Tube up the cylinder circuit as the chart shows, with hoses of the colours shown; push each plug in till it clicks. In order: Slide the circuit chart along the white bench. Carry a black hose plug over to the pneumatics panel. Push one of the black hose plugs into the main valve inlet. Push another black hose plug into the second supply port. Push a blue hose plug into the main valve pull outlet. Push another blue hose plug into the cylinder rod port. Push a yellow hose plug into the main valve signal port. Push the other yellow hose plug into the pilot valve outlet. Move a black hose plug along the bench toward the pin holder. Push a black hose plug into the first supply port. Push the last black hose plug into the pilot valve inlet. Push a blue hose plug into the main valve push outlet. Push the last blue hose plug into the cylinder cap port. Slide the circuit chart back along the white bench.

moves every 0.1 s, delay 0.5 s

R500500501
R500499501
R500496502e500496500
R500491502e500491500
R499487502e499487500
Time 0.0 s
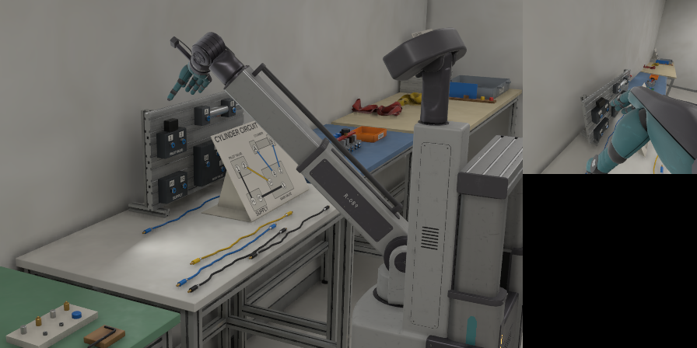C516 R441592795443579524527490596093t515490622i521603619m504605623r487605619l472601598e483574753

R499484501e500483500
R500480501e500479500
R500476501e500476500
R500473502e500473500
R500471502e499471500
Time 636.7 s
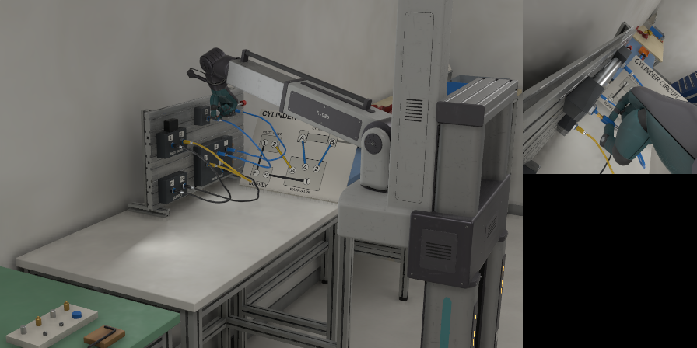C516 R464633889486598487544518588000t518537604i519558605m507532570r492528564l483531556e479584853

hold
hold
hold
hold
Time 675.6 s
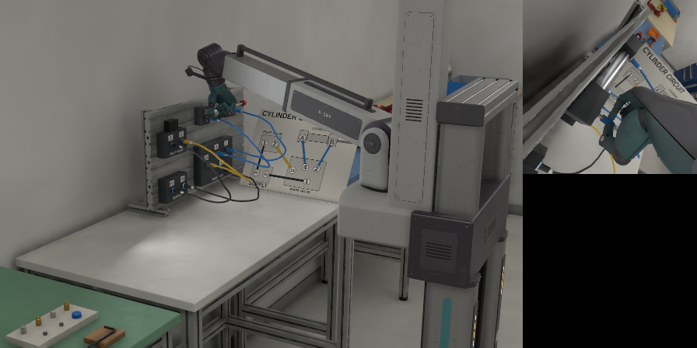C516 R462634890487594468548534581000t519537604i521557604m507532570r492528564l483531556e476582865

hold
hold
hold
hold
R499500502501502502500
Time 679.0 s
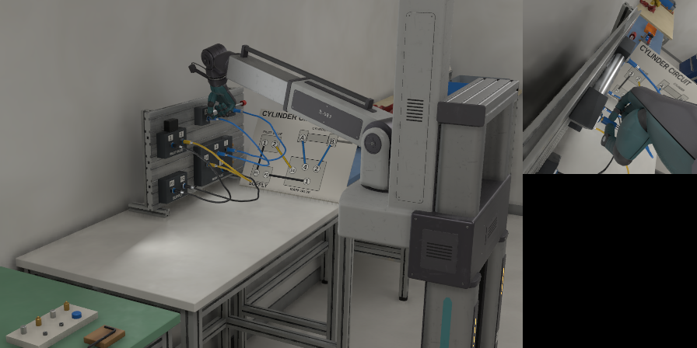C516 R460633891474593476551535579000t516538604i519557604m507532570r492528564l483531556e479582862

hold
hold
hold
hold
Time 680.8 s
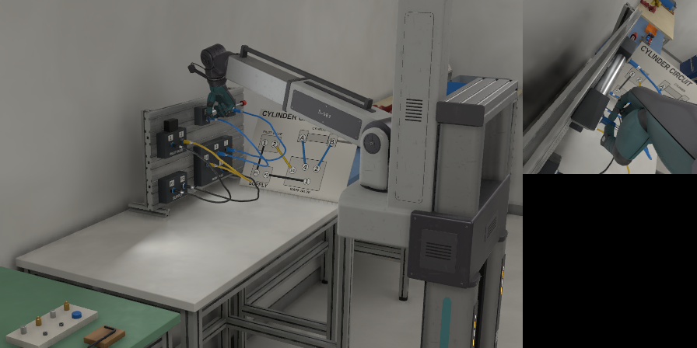C516 R460633892474593476551535579000t517538604i520557604m507532569r493528563l483531555e479582862

Rt501509493i502491494r500500499
hold
hold
Rt501510492i499490494l501500501
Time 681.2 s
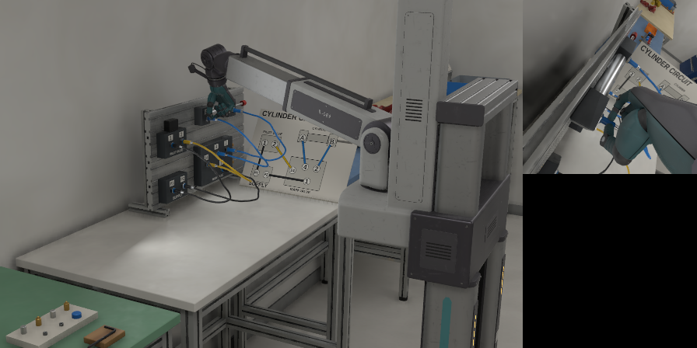C516 R460633892474593476551535579000t518537604i520556603m507532569r492529563l482531556e479582862

Rt501513491i499488492m500500501
Rt502516488i500485489
Rt502515488i501486490
Rt501511492i501490494m500500499l501500500
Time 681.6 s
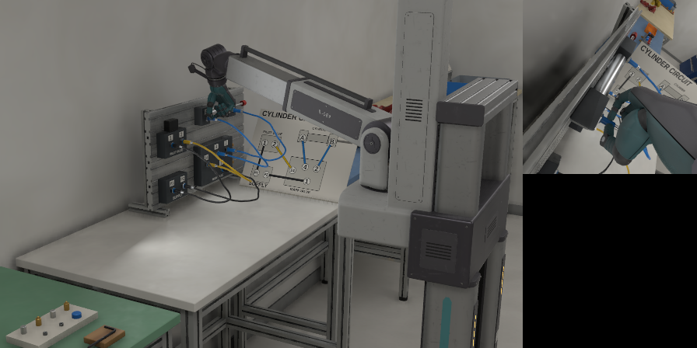C516 R460633892474593476551535579000t518537604i523556603m507532569r492529563l482531556e479582862

Rt502509493i502491495
Rt501509493
Rt501511492i499490494l501500501
Rt501513490i496488491m500500501
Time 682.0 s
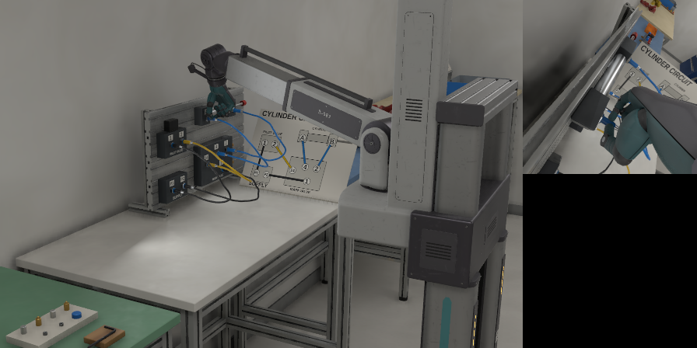C516 R460633892474593476551535579000t517538604i520556603m507532570r492529563l483531556e479582862

Rt502515488i499486489
Rt503518486i504484488
Rt502513490i502488492
Rt502510492i502491494m500500499
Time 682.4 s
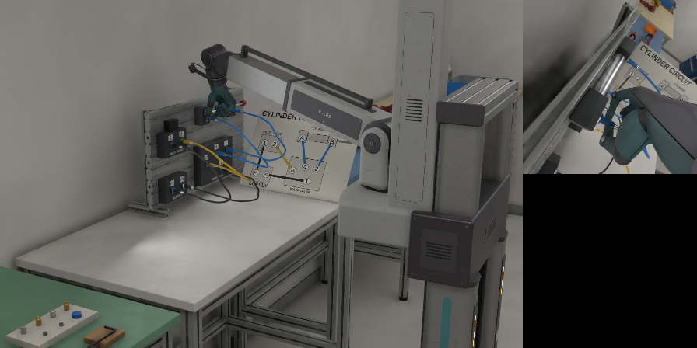C516 R460633892474593476551535579000t518537605i526556604m507532569r492529563l483531556e479582862

R501500500
R501500499t501510492i500491495
R502500499t501511491i501490494m500500501
R503500499t501513490i502488493
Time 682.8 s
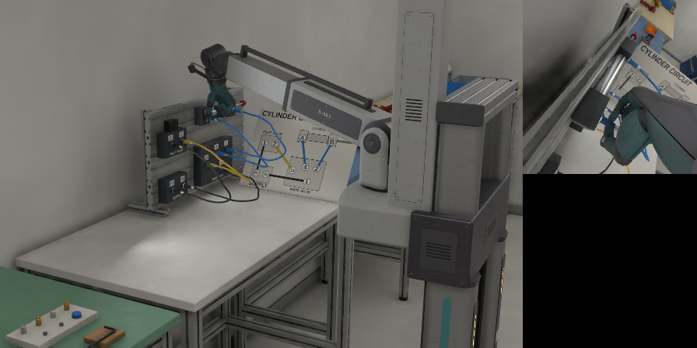C516 R460633892474593476551535579000t517537605i519556604m507532570r492529563l483531556e479582862

Rt501516488i503486491
Rt501518486i503484489
Rt501520484i504483487
Rt502521482i504481485
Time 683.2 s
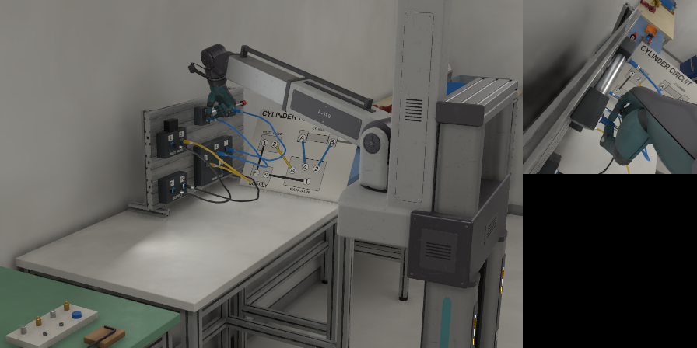C516 R460633891474593476551535579000t518537605i519557604m507532569r492529563l483531556e479582862

hold
hold
Rt501521482
hold
hold
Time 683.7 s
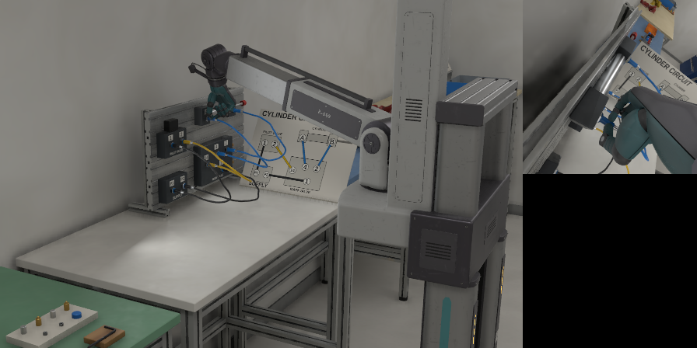C516 R460633891474593476551535579000t519537605i520556604m507532570r492529563l483531556e479582862

hold
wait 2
Rt500512492i502490493l500500501
Rt500499500i500500499r500500499l500500499
Ri500501500r501500500l501500500
